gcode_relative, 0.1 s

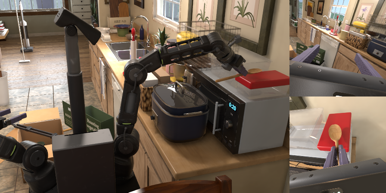R 86 -752 1351, 23 -75 -62, -95 -30 0, 10. L 464 287 1101, 69 -72 -7, -72 -70 5, 110. Camera -1059 48 1804, 88 -26 -40, -28 -96 0

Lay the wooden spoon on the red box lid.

T1 G91 G1 X3.9 Y-21.9 Z-1.0 A0.0 B0.0 C0.0 S0.1
T2 G91 G1 X0.0 Y-0.4 Z0.1
